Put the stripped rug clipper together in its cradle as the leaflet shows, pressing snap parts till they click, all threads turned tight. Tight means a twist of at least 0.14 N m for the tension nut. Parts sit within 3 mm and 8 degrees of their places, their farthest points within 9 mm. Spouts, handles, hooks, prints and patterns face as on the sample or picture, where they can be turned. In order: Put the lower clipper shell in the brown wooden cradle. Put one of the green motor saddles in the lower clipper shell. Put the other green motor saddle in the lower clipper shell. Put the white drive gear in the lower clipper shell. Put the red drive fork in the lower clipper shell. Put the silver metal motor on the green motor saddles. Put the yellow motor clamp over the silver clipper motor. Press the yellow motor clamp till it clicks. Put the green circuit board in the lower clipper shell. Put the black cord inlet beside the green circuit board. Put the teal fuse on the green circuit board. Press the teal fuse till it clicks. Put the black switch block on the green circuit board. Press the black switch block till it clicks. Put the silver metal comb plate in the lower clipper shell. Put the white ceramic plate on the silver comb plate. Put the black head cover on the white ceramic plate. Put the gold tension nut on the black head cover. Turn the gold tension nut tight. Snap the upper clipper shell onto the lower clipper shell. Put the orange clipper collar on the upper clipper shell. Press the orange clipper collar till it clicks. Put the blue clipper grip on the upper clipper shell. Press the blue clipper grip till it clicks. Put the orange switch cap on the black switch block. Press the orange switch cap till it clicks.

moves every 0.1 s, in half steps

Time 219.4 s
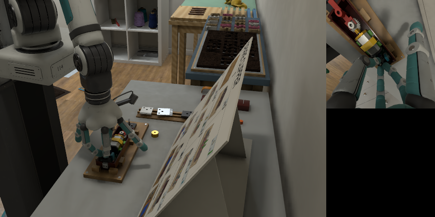C530 R463628417500600500474500404009t500487646i598468641m507510647r493510646l411471645e429481463

Rt500508496m496494496r503494497
Rt500503499i501500500m499498499r501498499
Rt500499500m500501500r500501500
Rm501501500
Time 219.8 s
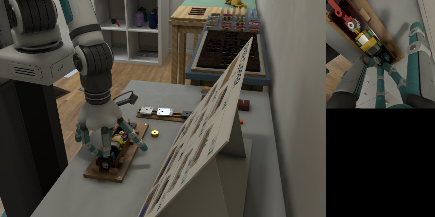C530 R463628417500600500474500404011t500486647i598468641m507510647r492511646l411471645e429481463

Rt500500499m501501500r499501500
Rt500500499i499500501m501501500r499501500
Rt500497499i501500500m503504500r498503500l497499499
Rt500496500i501499499m504505500r498503500
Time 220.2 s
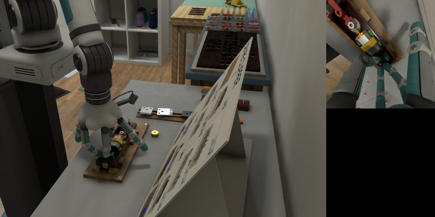C530 R463628417500600500474500404014t500484646i599468641m508511646r491512646l411471645e429481463

Rt500497500m503505500
Rt500499500i504499497m502503500l495498497
Rm500501500
Rl493498496
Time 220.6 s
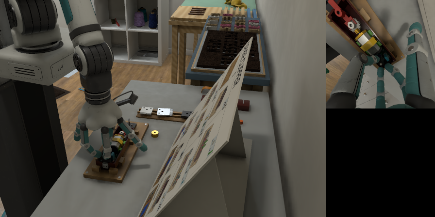C530 R463628417500600500474500404021t500482646i598468641m511516646r490514646l406469642e429481463

R498496502i505498496l494498497
R498486502i505498496
R500474500i504498497l493498495
R500472500i510497492l491497493
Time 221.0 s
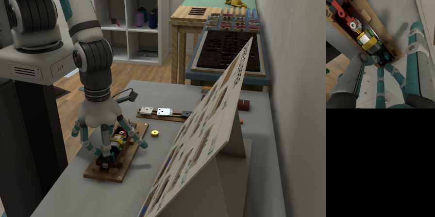C530 R463625417500600500474500404021t500482646i600467640m511516646r490514646l399467638e428479464

R498474500i509497493l490497492
Ri506498495r499501500
R498494500i504499497l495498496
Ri505499496
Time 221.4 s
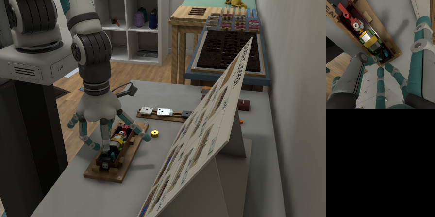C530 R463622417500600500474500404021t500482646i607465634m511515646r489515646l389464631e426478466

Ri506498495
Rm500499500r501499500
R500502500t500504500m498497500r503496500
R500504500
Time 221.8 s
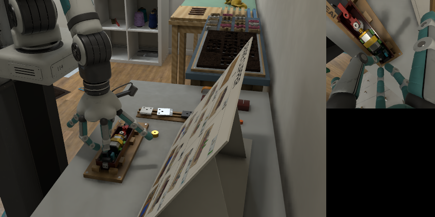C530 R463622417500600500474500404020t500482646i612463630m511515646r490514647l387463629e427478466

R500506500m497496500r503496500
R498506500t500504500m497496500r503496500
R498506500m497496500r503496500
R498506502t500504501m497496500r503496500
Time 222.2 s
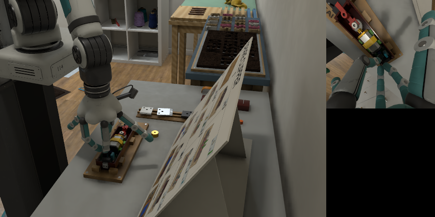C530 R463624417500600500474500404009t500488646i613463629m508511647r493510647l387463629e427479465

R500506502t500504501m497496500r503495500
R500506500t500505500m496496500r504494502
R498506500t500506499m495494501r505495501
R498506500t500505498m494494500r506494498
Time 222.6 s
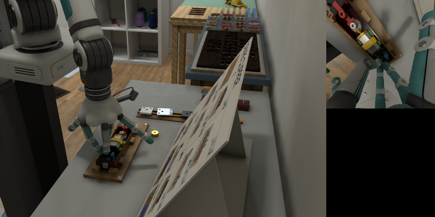C530 R464625417500600500474500404001t500493647i613463629m507507649r494506651l387463629e428480464

R498510500t500515490i497501503m489487489r513485489l502501502
R500514500t500520486i494502505m486484484r517481486l507502506
R498518502t500515490i494502505m489488487r513485489
R500522504t500515490i495502505r514484488
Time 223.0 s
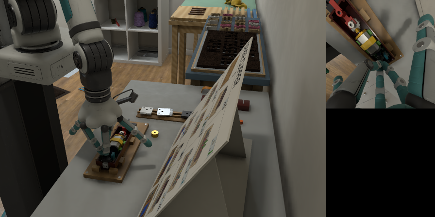C530 R464626417500600500474500404000t500496645i608465634m506505648r495503650l392465634e429480463

R500526504t500516489i494502505m488486487l504501503
R498532502t500517489r515483487l504501503
Rt500518488i497501502m486485486r516482486
Rt500518487m486484485l503501502
